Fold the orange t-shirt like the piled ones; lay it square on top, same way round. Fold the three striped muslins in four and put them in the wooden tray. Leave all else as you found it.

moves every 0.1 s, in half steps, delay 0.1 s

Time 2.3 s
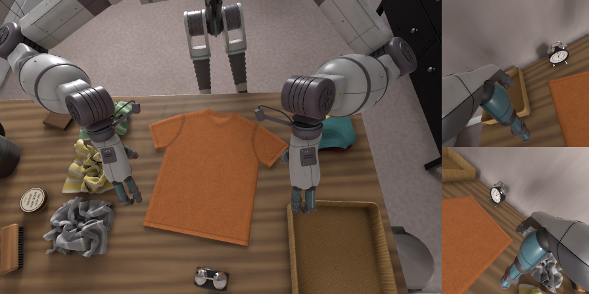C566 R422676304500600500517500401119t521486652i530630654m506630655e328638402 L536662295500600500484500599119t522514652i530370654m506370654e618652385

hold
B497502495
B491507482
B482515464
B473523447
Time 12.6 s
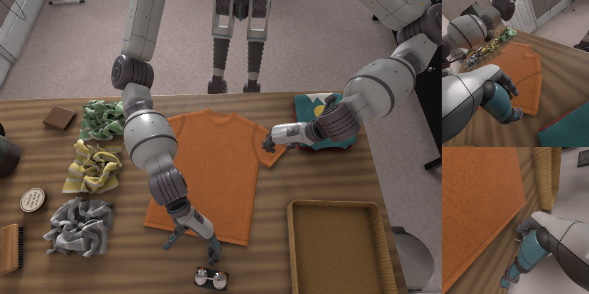C566 R466704253467571438594526479119t521486652i530630654m506630654e413663391 L540701339500600500600500491036t521470653i530414655m506414654e648644408

R581486509540520464500e559456457
R578482512539518468500e556458462
R574480513535516473500e552460467
R567478515531514477500e545464471
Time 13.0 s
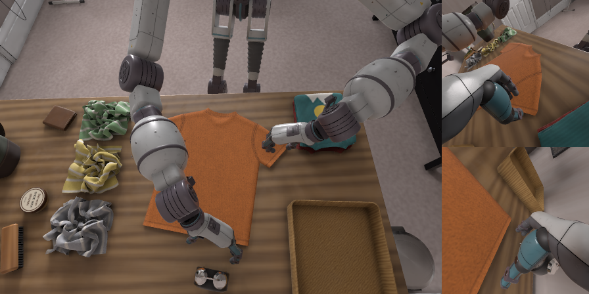C566 R483703256480592466595509470119t521486652i530630654m506630654e425654382 L540701339500600500600500491036t521470653i530414655m506414654e648644408

R560476516528512480500e541468475
R555476515527510481500e539468480
R547478512522510486500e534470483
R540480511520508488500e528476485
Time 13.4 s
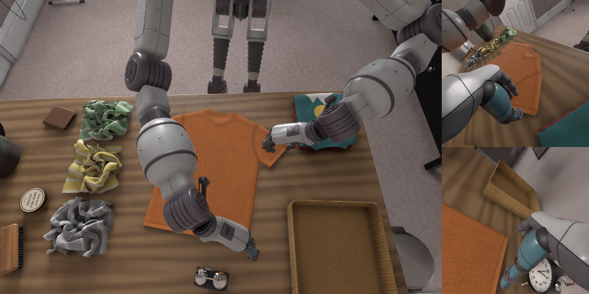C566 R496698260492599487593502463119t521486652i530630654m506630655e434647377 L540701339500600500600500491036t521470653i530414655m506414654e648644408

R531486511515506490500e521484490
R524488507511504491500
R513490504507502496500
R507496504504502499500
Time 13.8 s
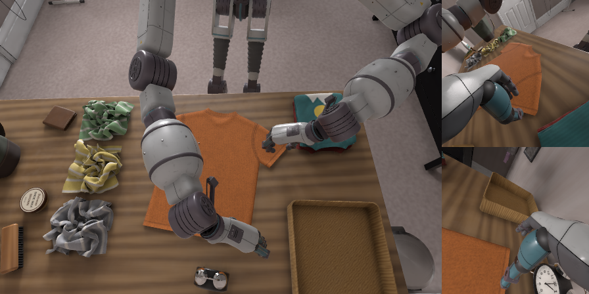C566 R503696262499600497591500460119t521486652i530630654m506630655e439643375 L540701339500600500600500491036t521470653i530414655m506414654e648644408

hold
hold
hold
R500502500t500502501i500498501m500497500
R500504500t500506501i500494501m500494500 L500502500
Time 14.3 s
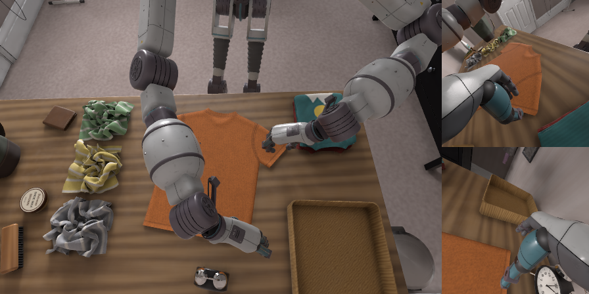C566 R504694263500600500591500459119t521486652i530630654m506630655e439643374 L540701339500600500600500491036t521470653i530414655m506414654e648644408

R500506500t500509501i500491501m500491500 L500504500
R501508501t500510501i500491500m500490500 L500506500
R501510501t500510500i500491500m500489500 L500506500
R503512503t500510500i500490500m500489500 L500506500
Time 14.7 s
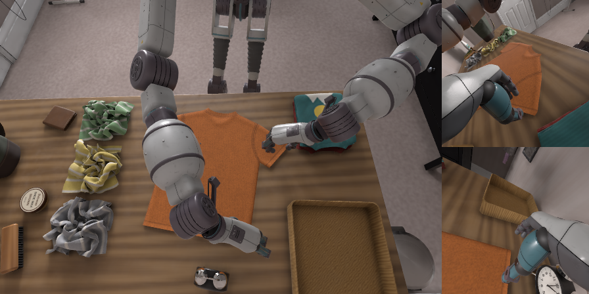C566 R504695263500600500591500459104t522496653i530619655m506621654e439643375 L540701339500600500600500491036t521470653i530414655m506414654e648644408

R500512503t500510500i500490500m500489500 L500506500
R501512504t500510500i500490500m500490500 L500506500
R500510503t500511500i500490500m500490500 L499506501
R501510501t500510500i500489500m500490500e494496497 L499506501
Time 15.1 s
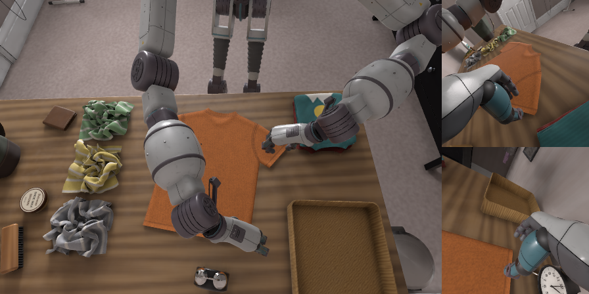C566 R505698263500600500591500459077t522509653i530606655m506606654e439645375 L540703339500600500600500491036t521470653i530414655m506414654e648644408

R500512500t500509500i500489500m500489500e493490496 L500508500
R500512500t500509500i500489500m500489500e494492497 L500508500
R501512501t500509500i500494500m500490500e497500500 L500506500
R500512503501498499500t500509500i500494500m500495500 L500506500
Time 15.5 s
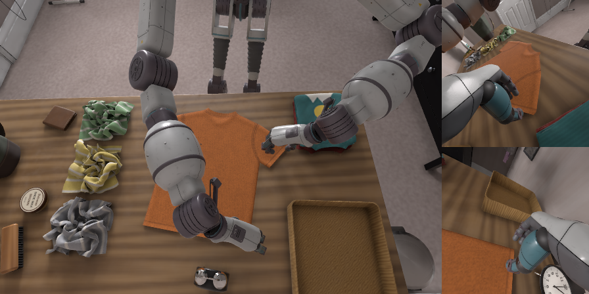C566 R505700263500600500591500459051t522521653i530592655m506593655e439644375 L539704339500600500600500491036t521470653i530414655m506414654e647645408

R499512501t500503500m500497500 L500506500
R500510500t500503500 L500506500
R501512501t500504499i500496499m500497499 L500506500
R501512501t500501500i500499500m500499500 L500506500
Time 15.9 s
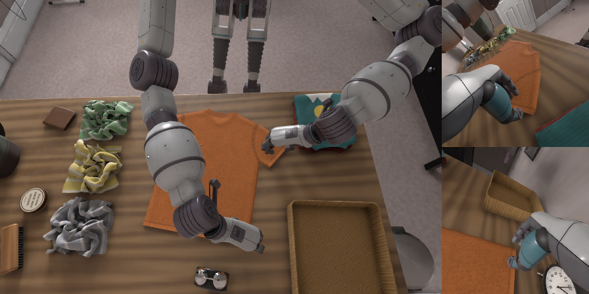C566 R505702264500600500591500459038t522528654i530586655m506587655e439644375 L539705339500600500600500491036t521470653i530414655m506414654e647645408

R501512501i500501500 L500506500
R501510501t500499500 L500506500
R501510501i500501500m500501500 L500506500
R500510500 L500506500
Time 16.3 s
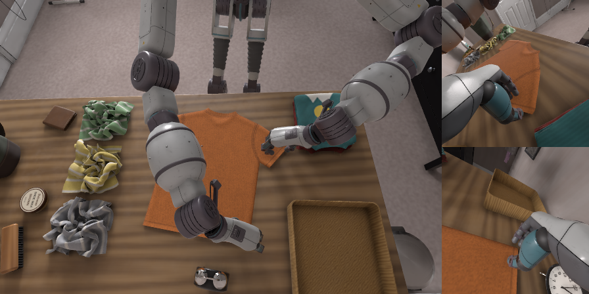C566 R505705264500600501591500459036t522529653i530586655m506586654e440645375 L539707339500600500600500491036t521470653i530414655m506414654e647646409

R500512500 L500506500
R500512500e496498499 L500506500
R500512500e493494499
R499510499e494492500 L499504501
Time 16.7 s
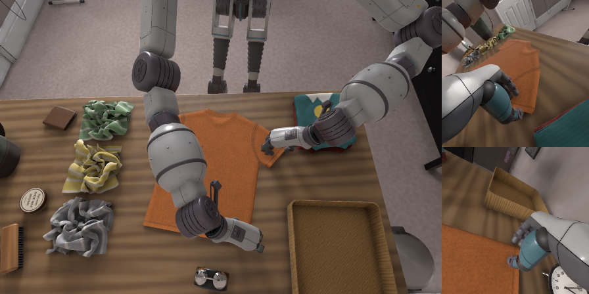C566 R505707264500600500591500459037t522529653i530586655m506587654e440645375 L539708339500600500600500491036t521470653i530414655m506414654e647646409

R499506499 L500502500
R500506500 L500504500
hold
hold
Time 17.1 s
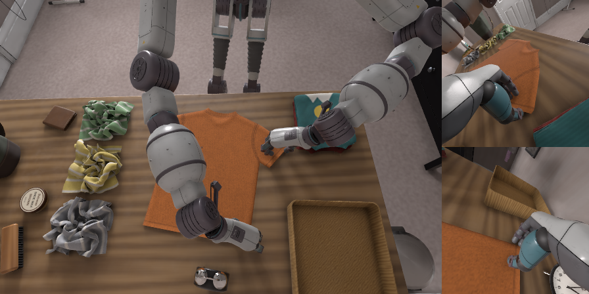C566 R505709264500600500591500459037t522529653i530586655m506587654e440644375 L539708339500600500600500491036t521470653i530414655m506414654e647647409

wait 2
R499504501 L500502500
R500506500 L500506500
R500508500 L500508500
R501506499 L500508500
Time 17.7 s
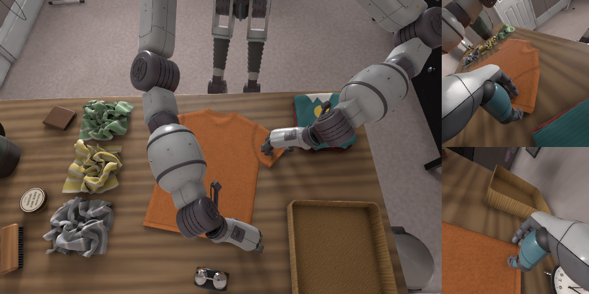C566 R505709264500600500591500459037t522529653i530586655m506587654e440645375 L539709339500600500600500491036t521470653i530414655m506414654e647647409

R500508500 L500506500
R500508500 L500508500
Rt499501500 L500508500
Lm500499500
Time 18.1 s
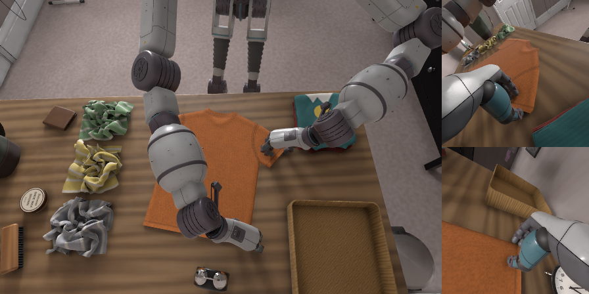C566 R505710264500600500591500459037t522529653i530586655m506586654e441645375 L539710339500600500600500491035t521470653i530414655m506414654e647647409

R500510500 L500506500499500499500
hold
Li501499500
hold
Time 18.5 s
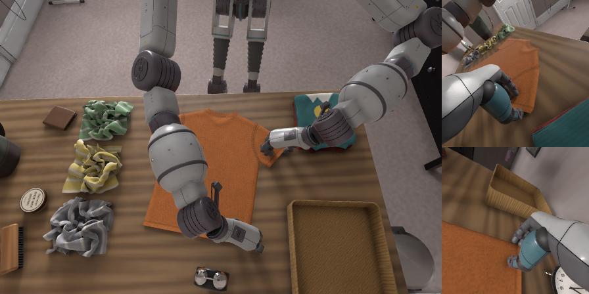C566 R505710264500600500591500459037t521529653i530586655m506586654e441645375 L539710339500600499600500491035t521470653i530414654m506414654e647647409

Lm499499501
Rt500502501m499500501
hold
R499508499t500503500i500496500m500497500 Lt500496500i500502500m500503500
Rt500506500i500495500m500494500 L501508499t500495500i500503500m500505500
Rt500507499i500495500 Lt500495500i500503500
Rt500507499i500495500m500495500 Lt500496500i500503500m500505500
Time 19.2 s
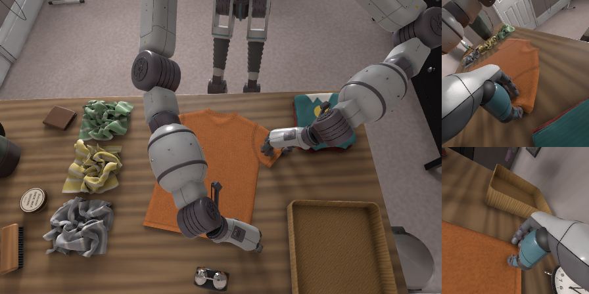C566 R505710264500600500591500459030t521532654i530582655m505582655e441645375 L539710339500600499600500491029t522466653i530416654m505417654e647647409

Rt500507500i500495500m500494500 Lt500496500i500503500m500505500
Rt500505500i500495500m500494500 Lt500496500i500503500m500505500
Rt500505500i500495500m500494500 Lt500496500i500503500m500505500
Rt500507500i500494500m500494500 Lt500496500i500503500m500505500
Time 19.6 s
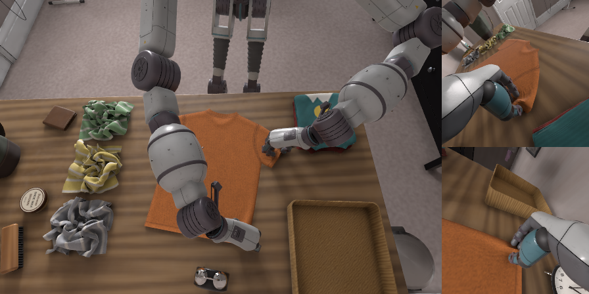C566 R505710264500600500591500459018t521537654i530576655m505575655e441645375 L539710339500600499600500491020t522461653i530419654m505423654e647647409

Ri500494500m500494500 Lt499496500i500503501m500505500
Rt500507500i500494500m500494500 Lt499495500i500503501m500505500
Rt501508499i500494500m500494500 Lt500495500i500504500m500505500
Rt501508499i500494500m500494500 Lt500495500i500506500m500505500
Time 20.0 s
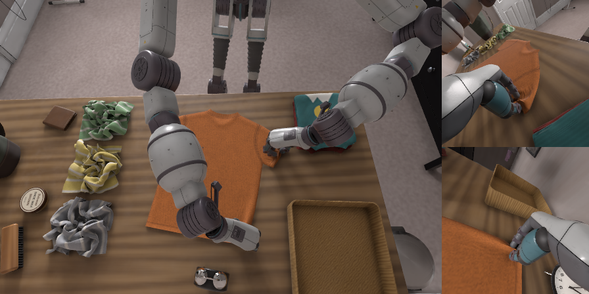C566 R505710264500600500591500459005t521543654i530569655m505567655e441645375 L539710339500600499600500491010t521456653i530423655m505429655e647647409

Rt500508499i500493499m500494499 Lt500495500i500506500m500505500
R500508500t501508498i500494498m501497499 Lt500495500i500505500m500505500
Rt502523492i499485494m501493496 L503508500t500495500i500506500m500506500
Rt504536484i499476489m501488494 Lt500495500i500506500m500506500
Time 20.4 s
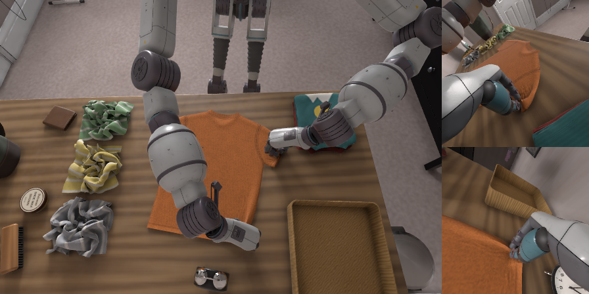C566 R505710264500600500591500459000t521547654i530565655m506562655e440645375 L539710339500600499600500491000t521450654i530429655m505435655e647647409

R501508499t505539481i499473487m501487493 Lt500494499i500507499
L504508499t500496499i500504499m501502499
R501508499t505538482 Lt502482494i499512496m501507497
Lt503469487i499521491m501511494
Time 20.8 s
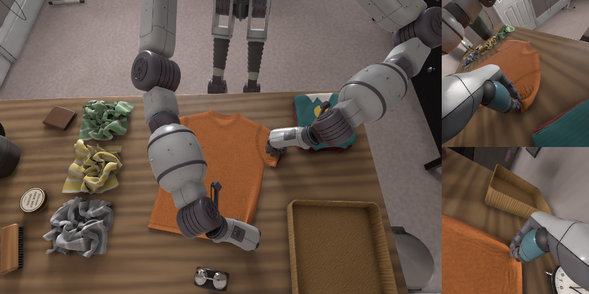C566 R505710264500600500591500459000t521549653i529565655m504560654e440645375 L539710339500600499600500491000t521450654i530432656m506437655e647647409

Lt505459480i499527487m502515492
hold
R500510500 Lm503510494
hold
hold
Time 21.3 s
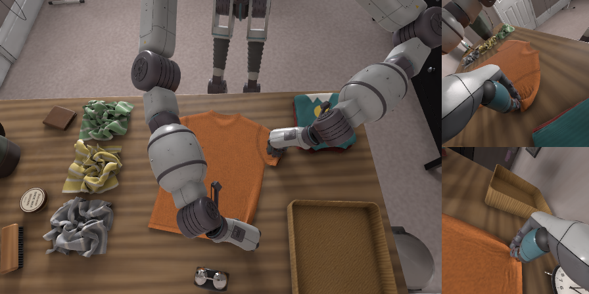C566 R505710264500600500591500459000t521549653i529565655m504560654e440645375 L539710339500600499600500491000t521449654i529432656m504441654e647647409

hold
R501508499
hold
hold
R500510500
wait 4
R499506499499500499500 L499500499
R499502499 L499490499500500497500
R496496499499500496500 L494476500500500494500
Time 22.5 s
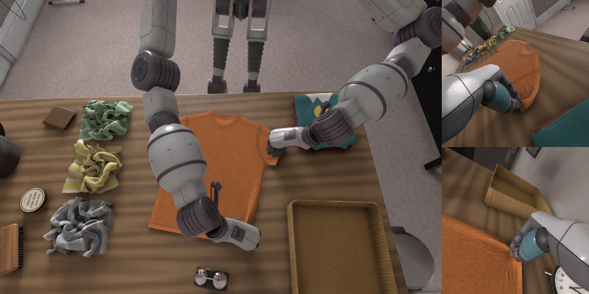C566 R505710264500600500591500460000t521549653i529565655m504560654e440645375 L539709339500600500600500491000t521449654i529432656m504441654e647647409

R494490500498498493500 L492464500501502493500
R490486502497498492500 L486456503501502493500
R492482503497498492500 L482454505500502492500
R492482503497498492500 L476454505498500493500
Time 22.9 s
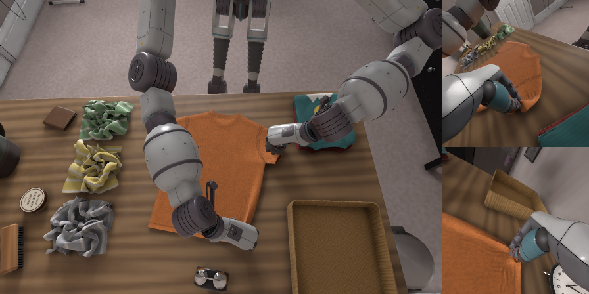C566 R504708264505600498592495460000t521549653i529565655m504560654e437646376 L537702340505600500599495490000t521449654i529432656m504441654e646646406

R492482503497496492500 L472456503498500493500
R487486502497496492500 L468460505501502493500
R486486503497496492500 L465462505500502492500
R486486503497496492500 L460466506498502493500
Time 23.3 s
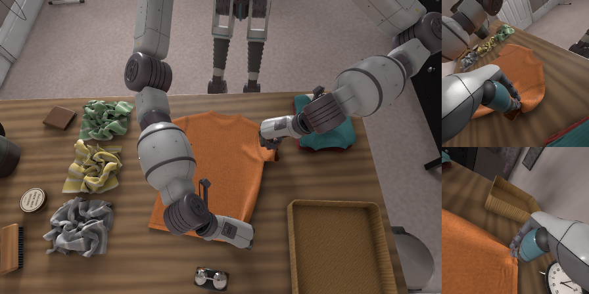C566 R502704264510599496592489463000t521549653i529565655m504560654e433648377 L532693341510600499599490489000t521449654i529432656m504441654e643645401

R486484503497496492500 L459468508498502493500
R483486503497498492500 L458472509501502493500
R483488503497498492500 L455474506500500494500e465502461
R482492505497498492500 L451478508500500494500e464502462
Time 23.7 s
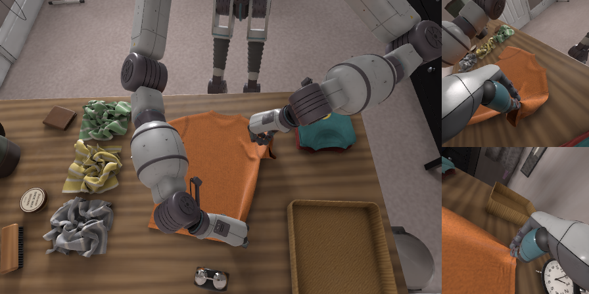C566 R500701265516599494592483465000t521549653i529565655m504560654e429650379 L524687342515599499598485488000t521449654i529432656m504441654e637646394

R480492503498496493500 L452480509498502493500
R480492503498496493500 L449484509498502493500
R480492503497496492500 L449490509498502493500
R480496506497496492500 L448492508500502494500
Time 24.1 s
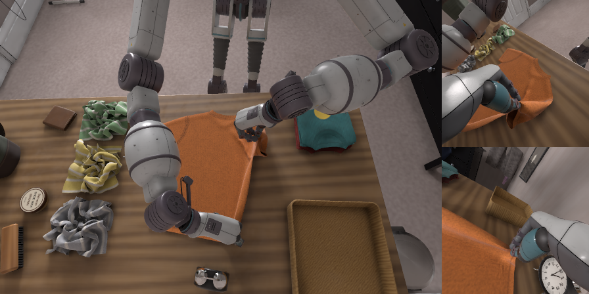C566 R496699266521597493592478468000t521550653i529564655m504560654e426651380 L514683344519598497597481487000t521449654i529432656m504441654e629647387

R479494505497496492500 L448494508500502494500
R480498503498498493500 L452498509500500494500
R482500502498498493500 L458502509500500494500
R486500503 L466502506499502496500
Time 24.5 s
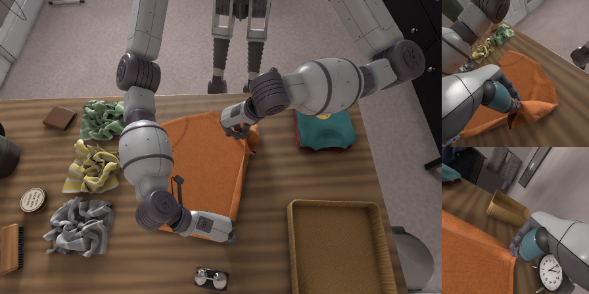C566 R493698266526596491591473470000t521550653i529564655m504560654e422653382 L505682345523597497596477487000t521449654i529432656m504441654e619650380

R490500502499498496500 L475500503
R496500501 L487500502499500499500
hold
hold
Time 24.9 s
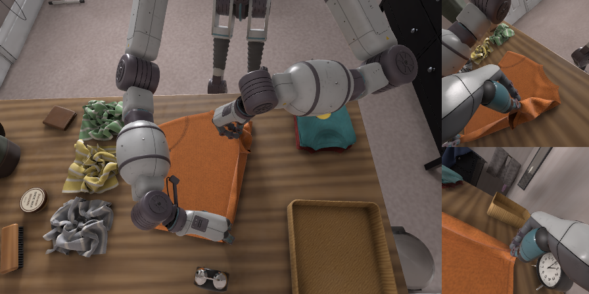C566 R490698267529595491591470471000t521550653i529564655m504560654e421654383 L500682346525597497596475486000t521449654i529432656m504441654e614651377

hold
hold
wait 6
R497500500 L493502502
R494500500499498499500 L486504503500500497500
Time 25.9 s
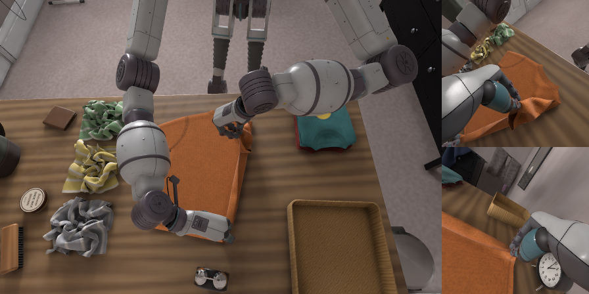C566 R491698267529595491591470471000t521550653i529564655m504560654e421654383 L500682346525597497596475486000t521449654i529432656m504441654e614651377

R490498502499498496500 L476504505500502497500
R487500502499498496500 L469506506499502496500
R485500504498498493500 L463510509500502494500
R485502504498496493500 L461514509498502493500
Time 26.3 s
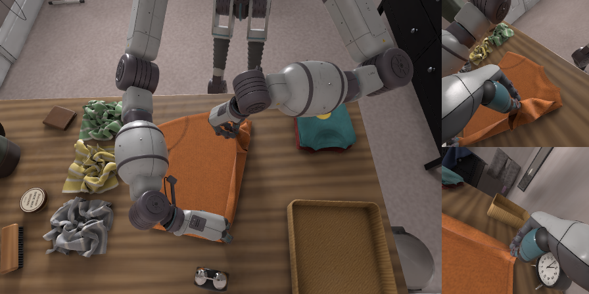C566 R489698267531595490591468472000t521550653i529564655m504560654e420655384 L496683347526596496595473486000t521449654i529432656m504441654e610652375

R483506503498496493500 L460516506
R484506502498496493500 L462518505497500494500
R486510503498496493500 L465524508498502493500
R486510503498496493500 L466526506498502493500
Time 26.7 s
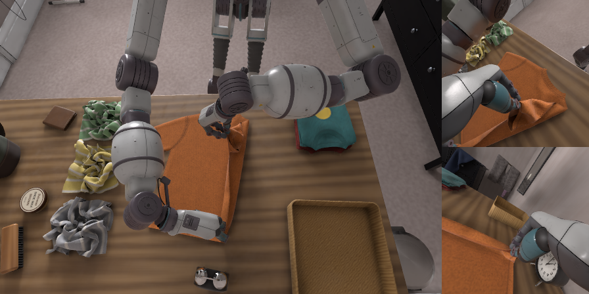C566 R486698268536593490589463475000t521550653i529564655m504560654e420656384 L489686349530595495594469485000t521449654i529432656m504442654e602654371

R487512502498498493500 L469530506500502494500e467506488
R489510500498498493500 L470532505499500496500
R490514502498498493500 L475534506499502496500
R492514500498496493500 L477536506498502493500
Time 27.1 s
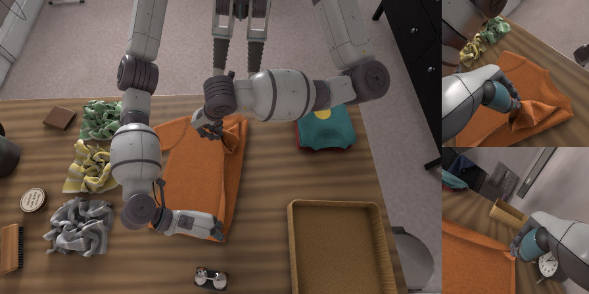C566 R484700268540591490588458477000t521550653i529564655m504560654e420657385 L482692350535594494592465485000t521449654i529432656m504442654e594655369

R493514502497496492500 L480538503498502493500
R494514500497496492500 L483540503498500493500
R496516501 L490538502499500496500
R499512501499498496500 L492534503499502496500
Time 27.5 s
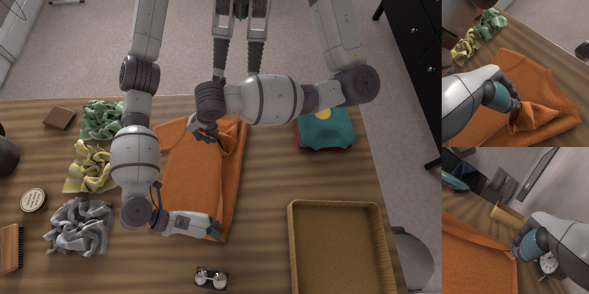C566 R482703268546588489586453480000t521550653i529564655m504560654e422658385 L479699351539592493590460484000t521449654i529432655m504442654e589658368

R497510500499498496500 L497526500
R497508500 L496520501500502497500
hold
R500502500 L497504500
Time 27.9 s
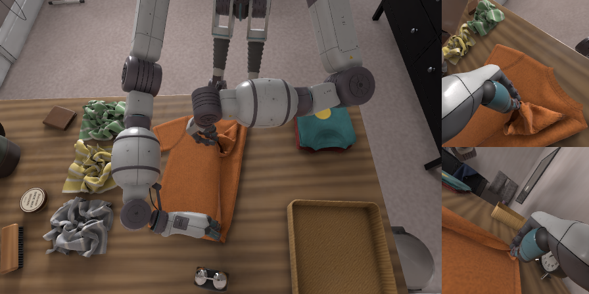C566 R482705268548587489585450482000t521550653i529564655m504560654e423658384 L478705351541591493589458483000t521449654i529432655m504442654e587660369

L500500500
hold
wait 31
Rt505533484i499477489m502492495 Lt505465483i499525489m503508495
Rt503514494i500493496m502504499 Lt503485492i500509494m501496498
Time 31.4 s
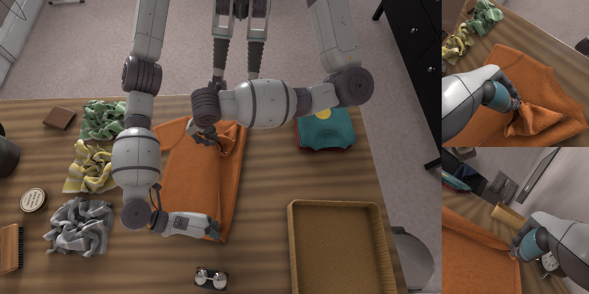C566 R482705268548587489585451482000t521550653i529564655m504560654e423658384 L477706351542591493589458483000t521449654i529432656m504442654e587660369

Rt501490499i500514500m501516501 Lt500511499i499487500m501479502
Rt500479501i500521500m501519501 Lt499522500i498481500m500474502
Rt501477501i500522499m501518500 Lt500525501i499482500m501479501
Rt500486501i500512500m501513500 Lt500514500i500492499
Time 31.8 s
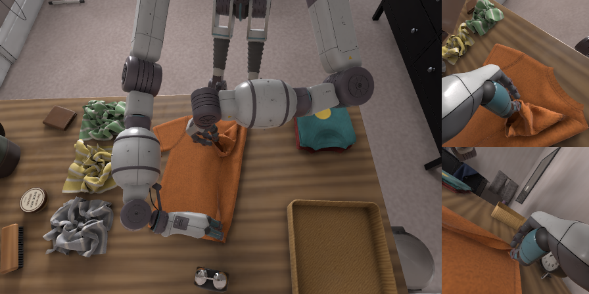C566 R482705268548587489585451482012t521542652i530576655m505574654e423658384 L477706351542591493589458483015t522457653i530421655m505423655e587660369

Rt500496500i500503500m500507500 Lt500504500i500499500
Rm500502501
Rt500501500 Li500501500
hold
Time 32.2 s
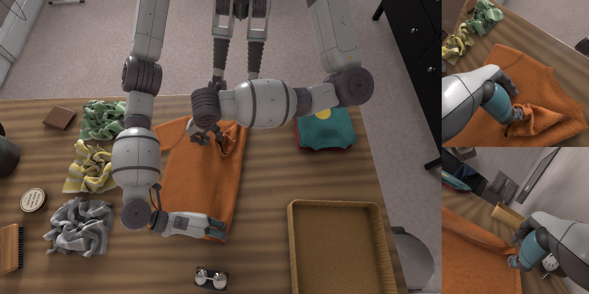C566 R482705268548587489585451482037t521529653i530586654m506586655e423658384 L477706351542591493589458483037t522471653i530414655m506413654e587660369

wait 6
R497500500 L497500500
R493498502 L493498502
R487496502 L487496502
R483496503 L480496503
R477496503 L476494505
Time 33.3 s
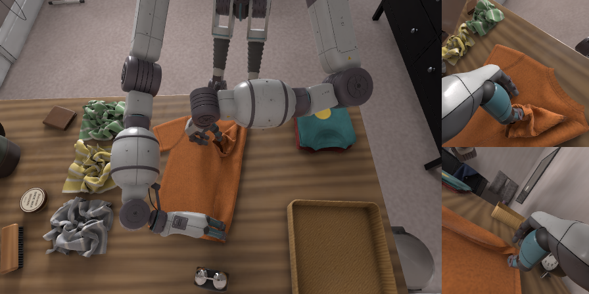C566 R481705269548587489585451482036t521529653i530586654m506586655e422658385 L476705351541591493589458483037t522471653i530414654m506413654e585660369

R475492506e477498503 L473492505
R475488506e476496505 L470490505
R477482506e477498503 L470486505
R480480503501500499500e482498505 L475482503
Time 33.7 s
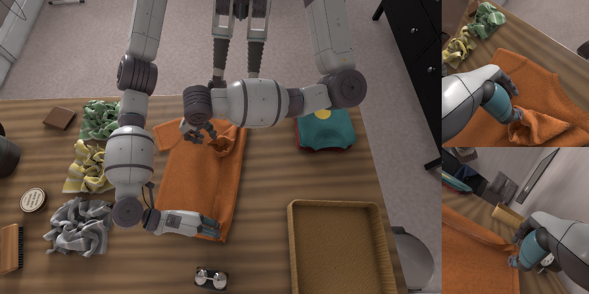C566 R476703269548587489585451482036t521529653i530586654m506586655e418658386 L471704352541591493589458483037t522471653i530414654m506413654e580660367

R484476502 L477476503
R487474502 L483474503
R486472503 L483472503
R486474503 L485474504
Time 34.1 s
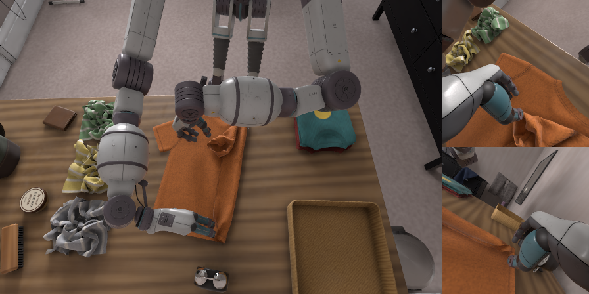C566 R473699270549587489585450482036t521529653i530586654m506586655e415657387 L466700353542591493589458483037t522471653i530414654m506413654e576659365

R489476503 L485476504
R490482502 L487480502
R493484502 L492484500
R496490499 L494490500
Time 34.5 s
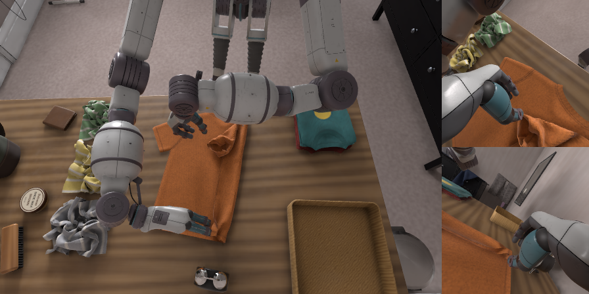C566 R470694271549587489585450482036t521529653i530586654m506586655e412657387 L463695354541591493589458483037t522471653i530414654m506413654e572658364

L497494500
R500500500
hold
hold
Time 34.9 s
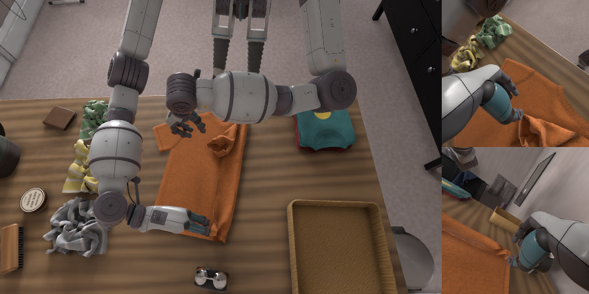C566 R470693271549587489585450482036t521529653i530586654m506586655e412656387 L463693354542591493589458483037t522471653i530414654m506413654e571657363

R489496506500502503500t500501500m500498500 L513496496499498501500
R479492513502506507500m500499500 L528494488500498506500
R464486523503510511500t501507499i500496500m500497499 L551490479500496508500
R457482530504512513500t500501500i500499500m500498500 L565486474502496510500
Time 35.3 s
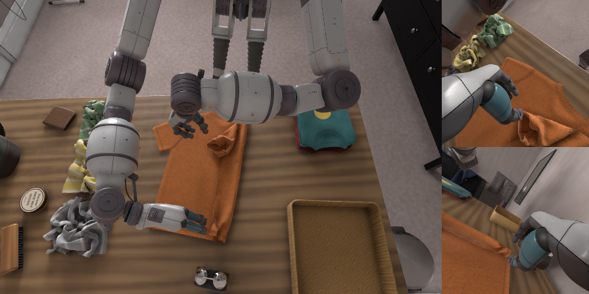C566 R467692272545588489586453479035t521530653i530586654m506585655e409658389 L466692352539592493590460484037t522471653i530414654m506413654e574657364

R444480538506514514500m500499500 L577484469502496513500
R441478540507516515500t500508498i500495499m500497499e419502549 L584482465502494516500e599486527
R441482549507518518500t499500500i500499500m499500500 L589482463502494516500
R447480555507518518500t500502500i500499500m500499500 L590480462503494514500
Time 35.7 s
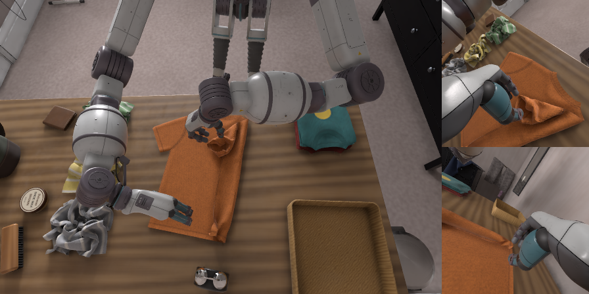C566 R455688279534593488588464468025t522536652i530582654m506582654e395660398 L481689346531595495594469487037t522471653i530414654m506413654e591656368

R456484563509520517500t500496501i500501501m500501501 L586484458503494514500
R463486567509520517500m500501500 L581484451502494516500
R474492573509520514500 L574486441502494516500
R483492575509520514500 L565490433502494516500
